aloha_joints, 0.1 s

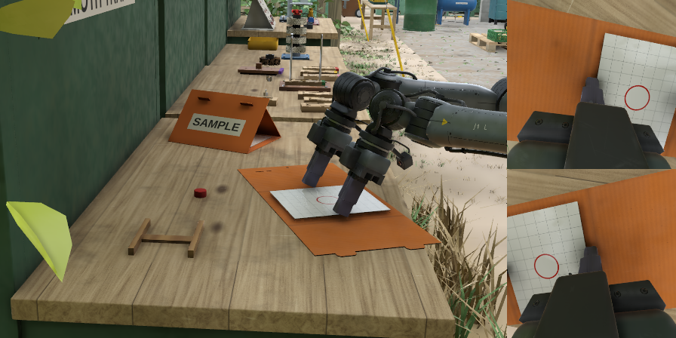R joints 4 3 5 95 -33 -72 16, 530 -234 25, 41 9 -91, 23 -97 1, 0. L joints 25 -2 -64 77 24 -84 52, 489 -61 23, 41 11 -90, 23 -97 -1, 0. Torso joints 485. Base. Camera 724 1222 489, -5 -96 -29, -100 4 2
[0.443, -0.028, -1.110, 1.341, 0.416, -1.459, 0.909, 0.00, 0.064, 0.048, 0.086, 1.661, -0.576, -1.262, 0.274, 0.00, 0.485, 0.000, 0.000, 0.000]

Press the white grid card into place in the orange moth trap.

[0.437, -0.036, -1.104, 1.330, 0.412, -1.439, 0.910, 0.00, 0.062, 0.046, 0.086, 1.651, -0.577, -1.251, 0.273, 0.00, 0.485, 0.000, 0.000, 0.000]
